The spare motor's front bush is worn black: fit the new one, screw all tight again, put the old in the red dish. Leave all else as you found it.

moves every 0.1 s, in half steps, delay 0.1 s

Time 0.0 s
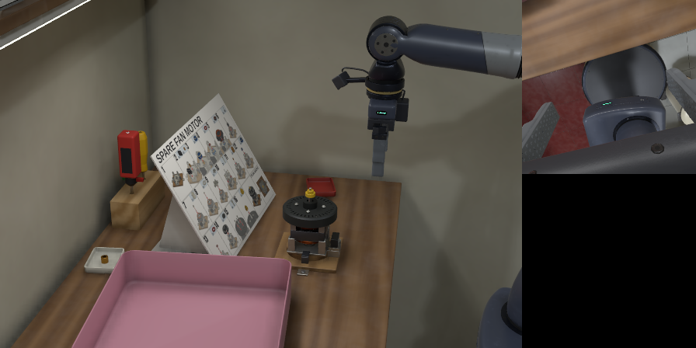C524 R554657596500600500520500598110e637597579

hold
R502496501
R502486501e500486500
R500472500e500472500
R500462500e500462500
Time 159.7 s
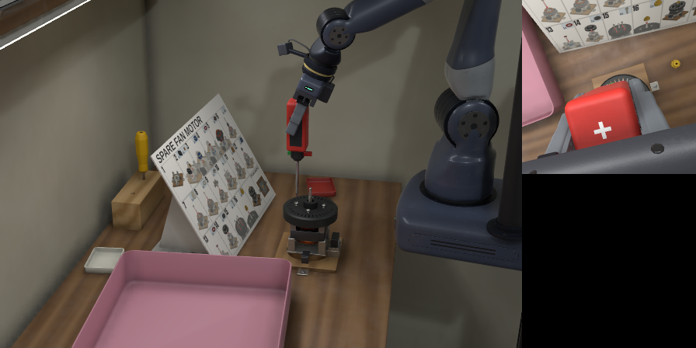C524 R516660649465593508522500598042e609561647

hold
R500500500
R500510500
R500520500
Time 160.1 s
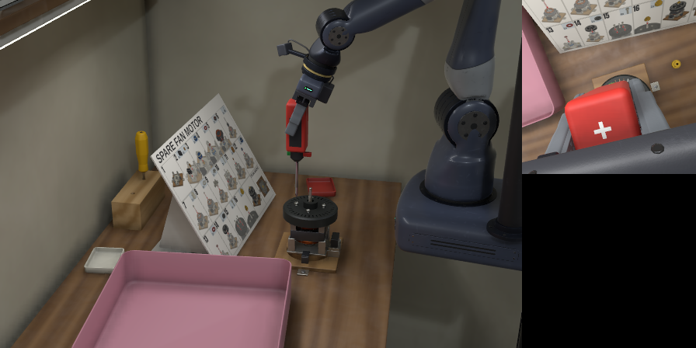C524 R515661649465593508522500598042e608561647

R501518503
R501510503
hold
hold
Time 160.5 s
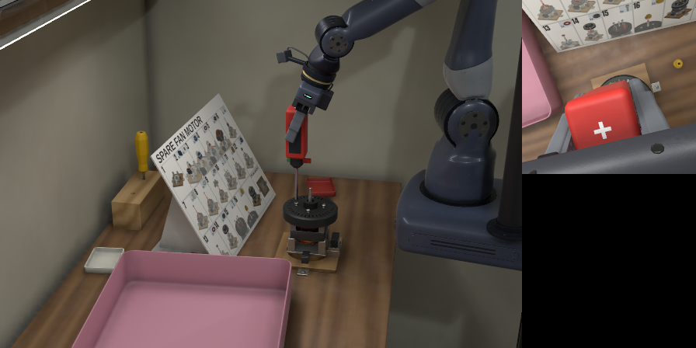C524 R515664649465593508522500598042e605561647

R502508501
R502518501
R502518501
hold
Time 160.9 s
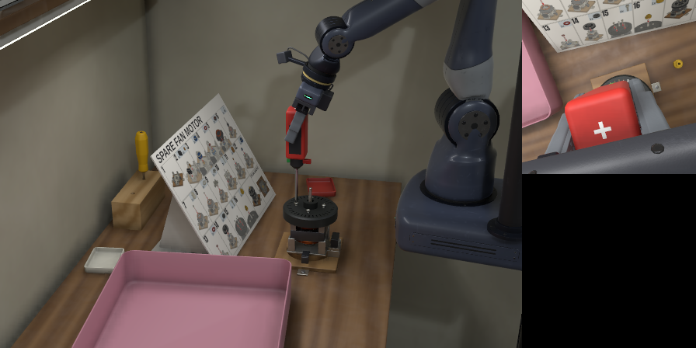C524 R516665649465593508522500598042e605560647

hold
hold
hold
hold
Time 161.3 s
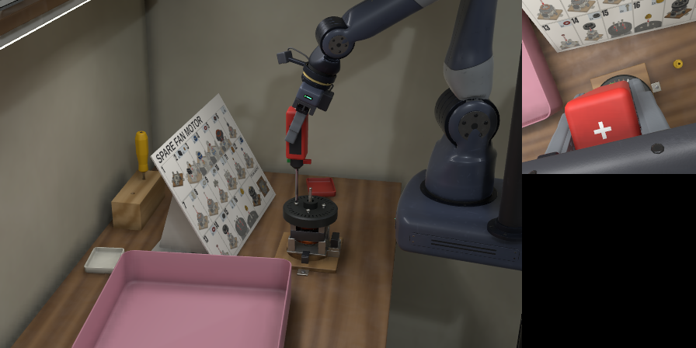C524 R516665649465593508522500598042e605561647

hold
hold
hold
hold
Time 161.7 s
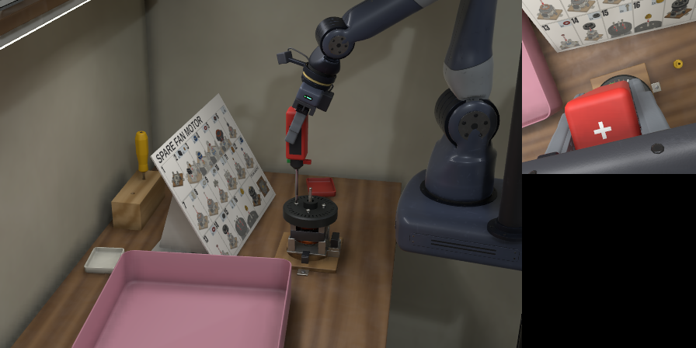C524 R516665649465593508522500598042e605561647

hold
hold
hold
hold
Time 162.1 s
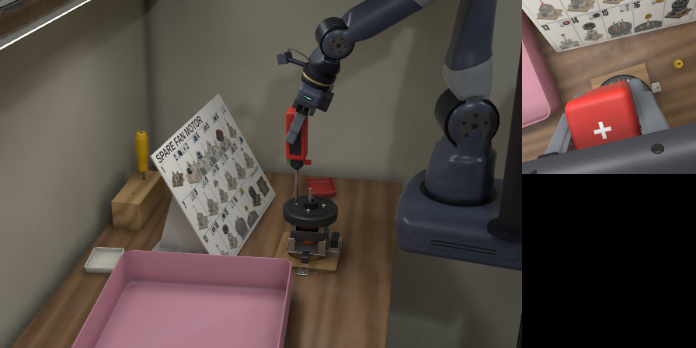C524 R516665649465593508522500598042e605561647

hold
hold
hold
hold
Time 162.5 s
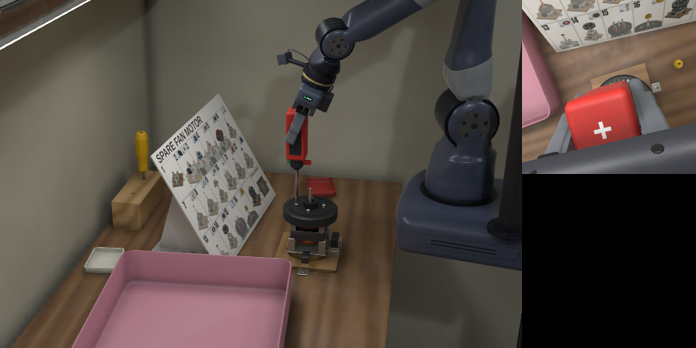C524 R516665649465593508522500598042e605561647

hold
hold
hold
hold
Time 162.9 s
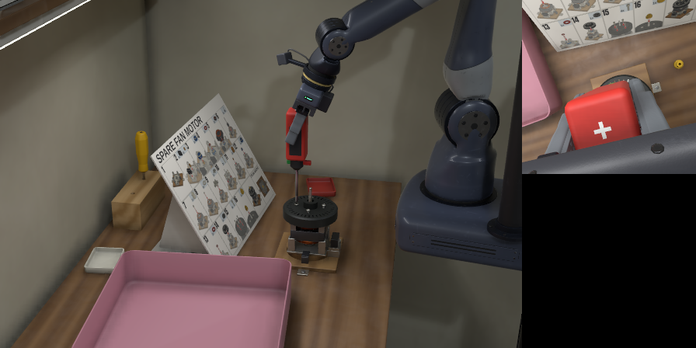C524 R516665649465593507520500598042e605561647

hold
hold
hold
R499510502500504500500
R499506502500500500500
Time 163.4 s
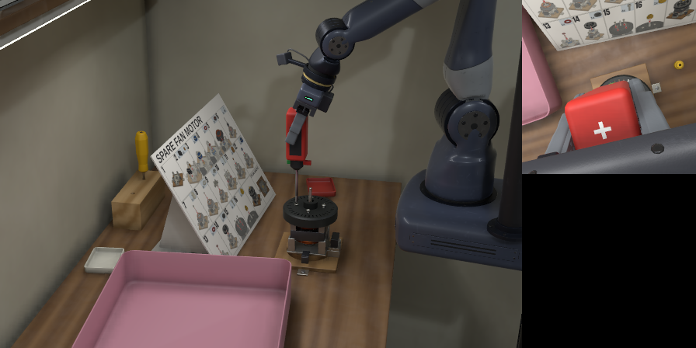C524 R516665649465593507520500598042e605561647

R500500500500496500500
R500494500499496502500
R500486500
R501478498499504502500
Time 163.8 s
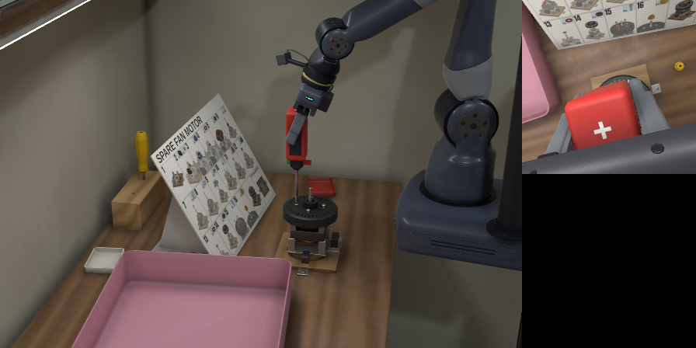C524 R515665649464593506518500598042e606561647

R504478493500508500500
R508486481
R514494469
R526498464
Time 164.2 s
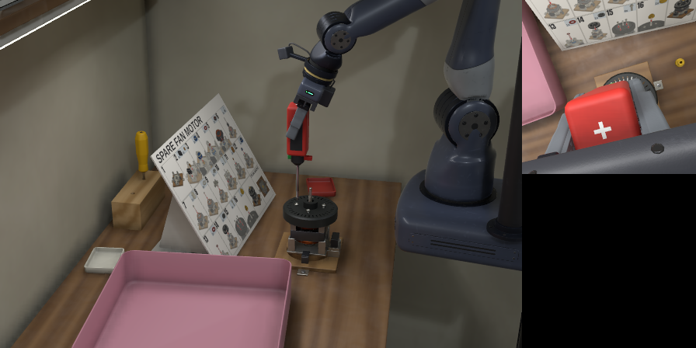C524 R517662643465593508521500598042e609561647

R532500469
R523506483
R510512494
R502520501
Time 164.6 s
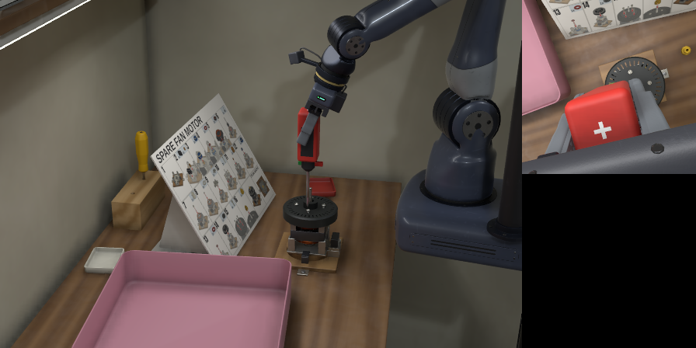C524 R521663640465593508521500598042e611561648

R501528503
R501520503500502500500
hold
hold
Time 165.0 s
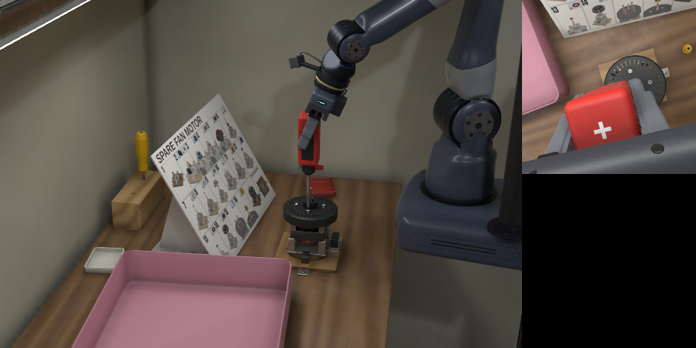C524 R521664640465593508522500598042e610560648

R499520502
hold
hold
hold
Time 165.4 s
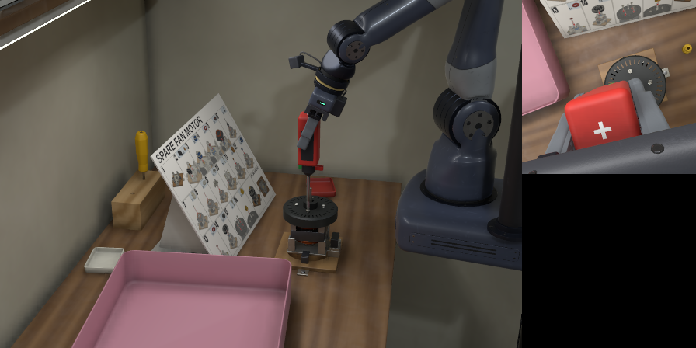C524 R521665640465593508522500598042e610561648

hold
hold
hold
hold
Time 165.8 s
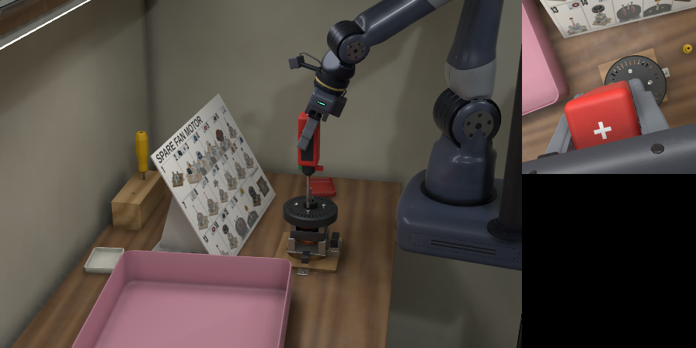C524 R521665640465593508522500598042e610561648

hold
hold
hold
hold
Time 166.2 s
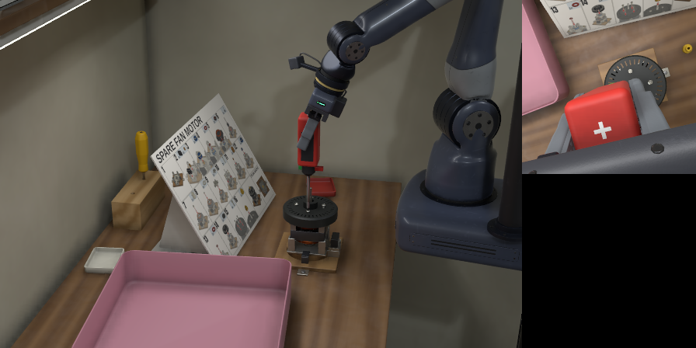C524 R521665640465593508522500598042e610561648

hold
hold
hold
hold
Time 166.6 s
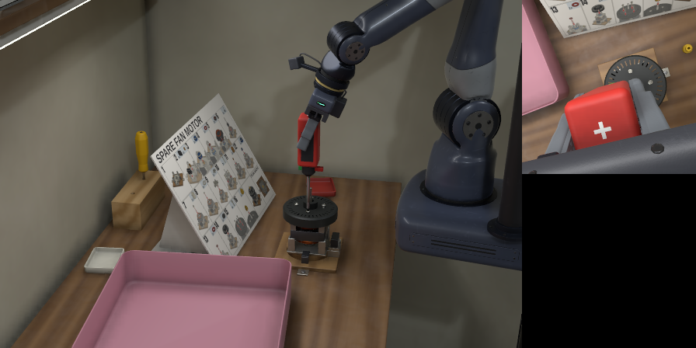C524 R521665640465593508522500598042e610561648

hold
hold
hold
hold
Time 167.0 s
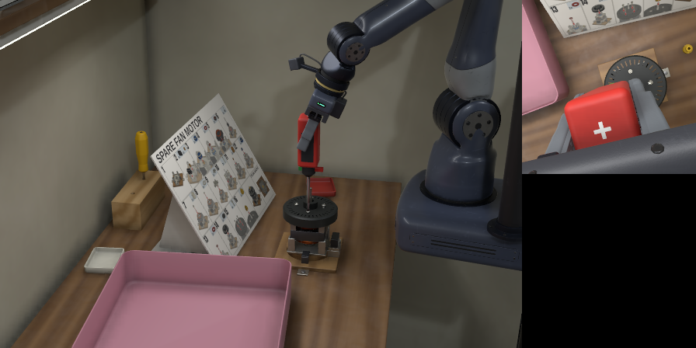C524 R521665640465593508521500598042e609561648

hold
hold
hold
hold
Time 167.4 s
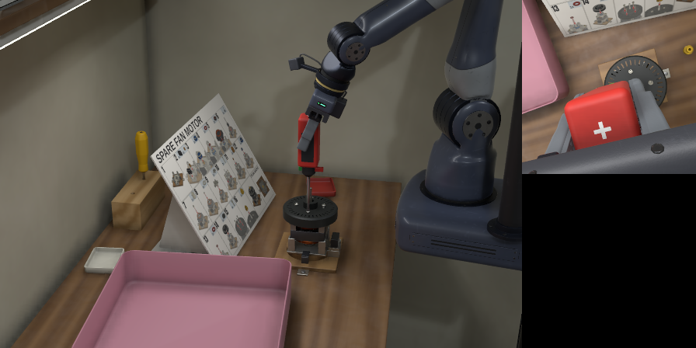C524 R521665640464593507519500598042e610561648

hold
R501512503500504500500
R501506503500500500500
R499502502500496500500
R499494502500496500500
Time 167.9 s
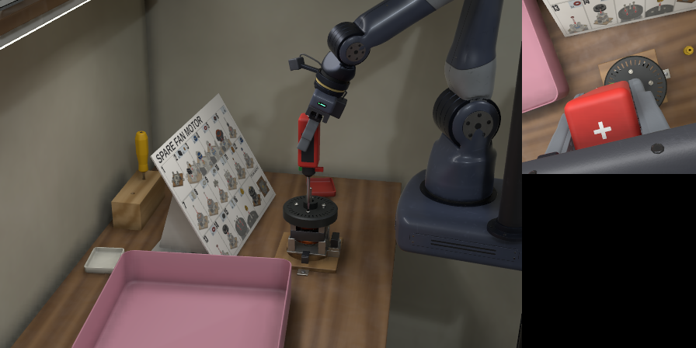C524 R521665640464593507518500598042e610561648

R502486501
R505478503500504500500
R510478503500508500500
R523486508500506500500
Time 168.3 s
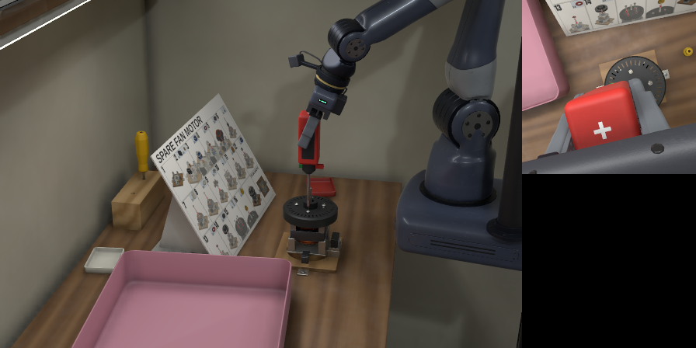C524 R522663640465593507519500598042e613561648

R535494514
R539498525
R531502530
R518506521
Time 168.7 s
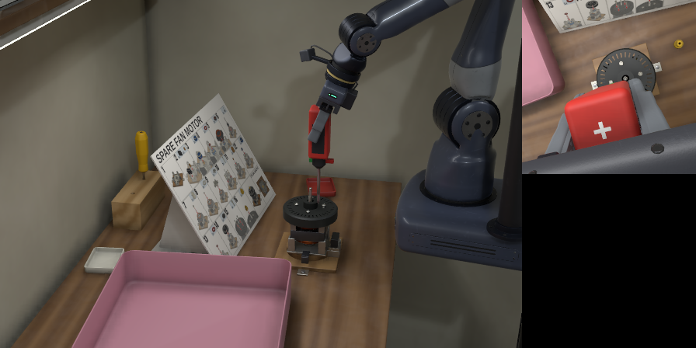C524 R529662644465593508521500598042e621562649

R508512511
R500522504
R499528502
R502520501
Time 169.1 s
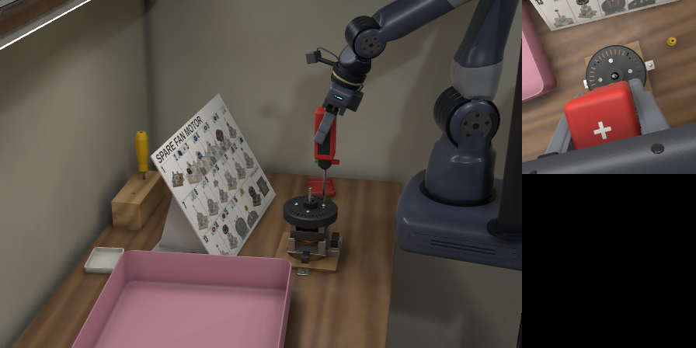C524 R530664646465593508521500598042e620561648

hold
hold
hold
hold
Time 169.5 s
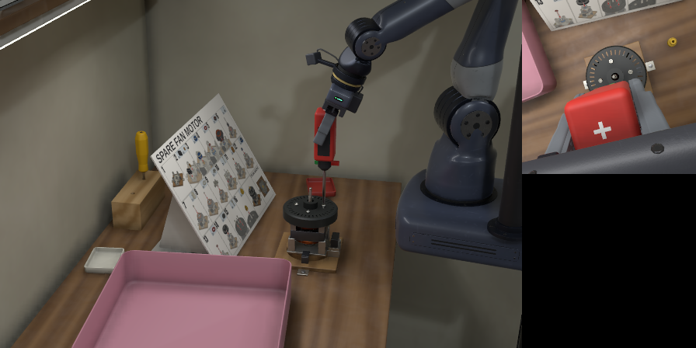C524 R530664646464593508521500598042e620561649

hold
hold
R501520503
hold
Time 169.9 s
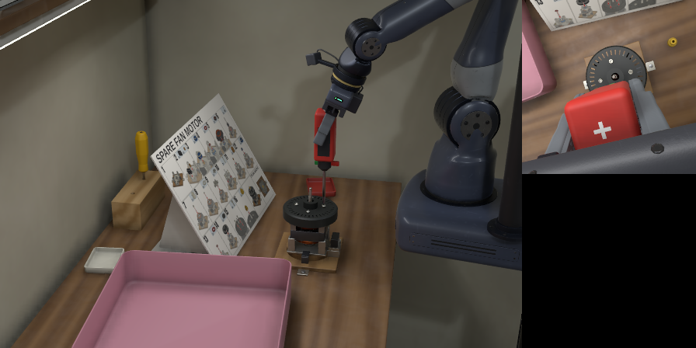C524 R530665646464593508521500598042e620561648

hold
hold
hold
hold
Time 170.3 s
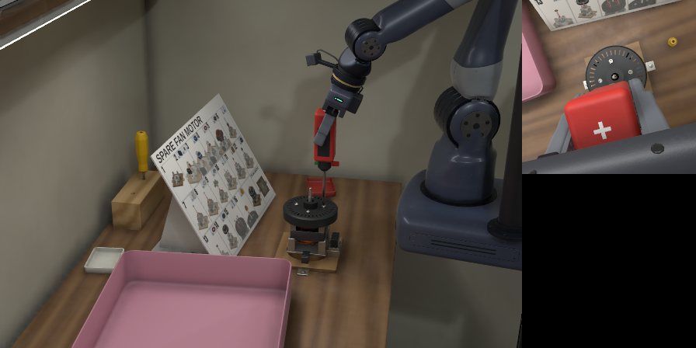C524 R530665646464593508521500598042e620561648

hold
hold
hold
hold
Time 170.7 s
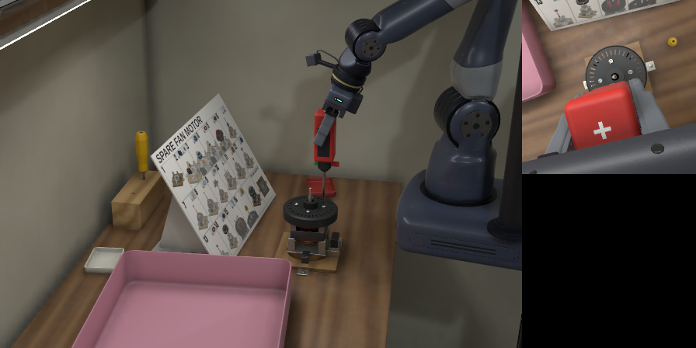C524 R530665646464593508521500598042e620561648

hold
hold
hold
hold
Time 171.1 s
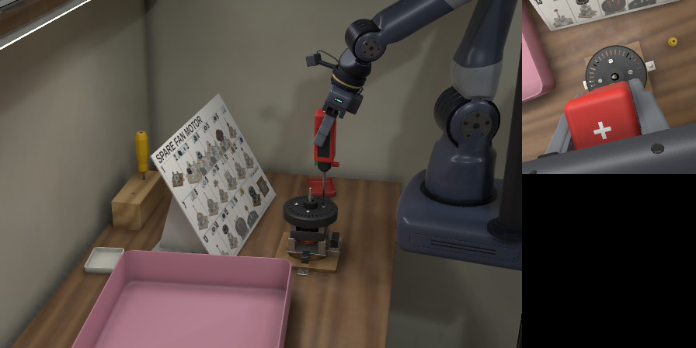C524 R530665646464593508521500598042e620561648

hold
hold
hold
hold
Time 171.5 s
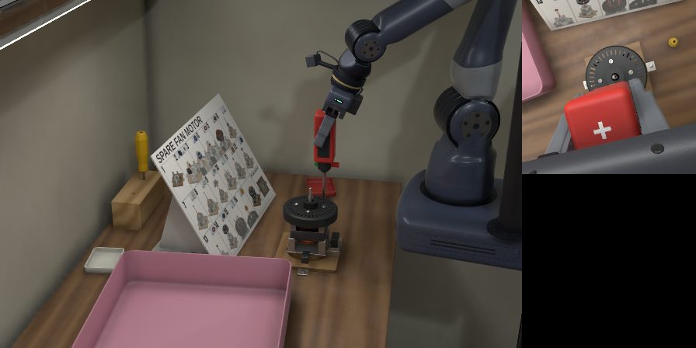C524 R530665646464593507520500598042e620561648

hold
hold
hold
R502512501
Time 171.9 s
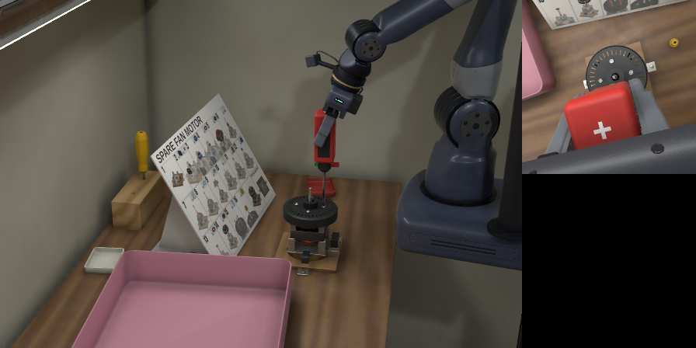C524 R530665646464593507519500598042e620561648

R502508501499502497500
R502502501499496497500
R502494501
R502486501
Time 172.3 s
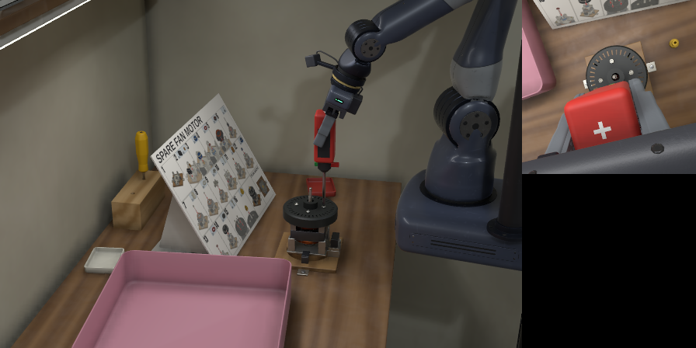C524 R530665646464593506517500598042e620562648

R503478504501504498500
R501478512500508500500
R494486524
R486494535500504500500
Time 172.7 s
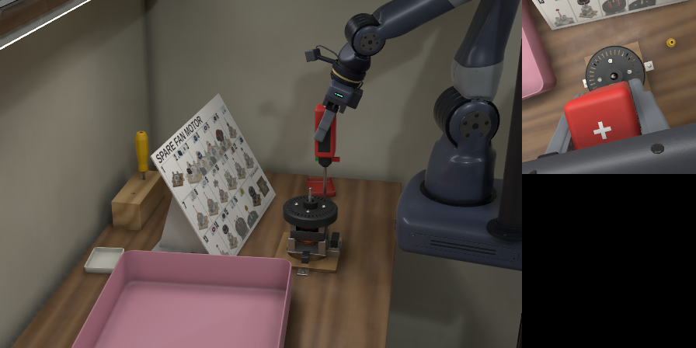C524 R530662647465593507521500598042e622562648

R476498537
R470500531
R478504520
R491512509
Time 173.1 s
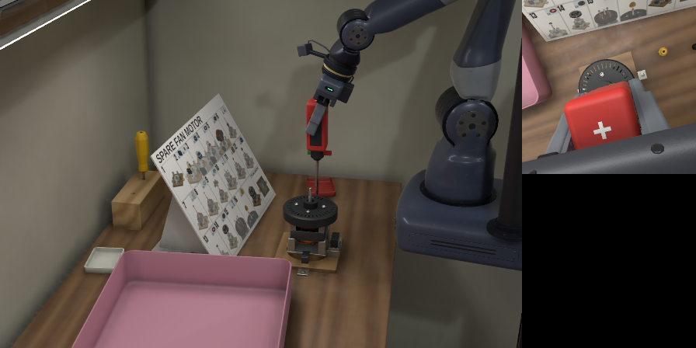C524 R525662654465593508522500598042e616561647

R499522502
R502528501
R502520501
hold
